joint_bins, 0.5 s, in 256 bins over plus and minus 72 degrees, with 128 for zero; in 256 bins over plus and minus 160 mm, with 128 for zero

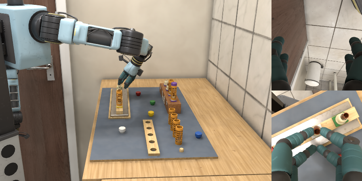R joints 75 47 -93 82 112 -69 7, 489 -164 987, -17 47 -87, 94 34 0, 7, tips 19 -11 131, 19 12 131, -19 7 128, -19 -8 128. L joints 23 32 -128 63 -156 38 -31, 73 338 585, -11 29 -95, -68 -72 -14, 112, tips 19 66 131, 19 -66 131, -19 -66 131, -19 66 131. Torso joints 827. Base. Camera -516 -1171 1463, 69 64 -34, 68 -74 0

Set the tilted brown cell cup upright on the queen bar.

142 120 117 145 96 121 163 0 128 128 128 128 128 128 128 128 128 128 128 128 128 128 128 128 128 128 128 255 128 128 128 128 128 128 128 128 128 128 128 128 128 128 128 128
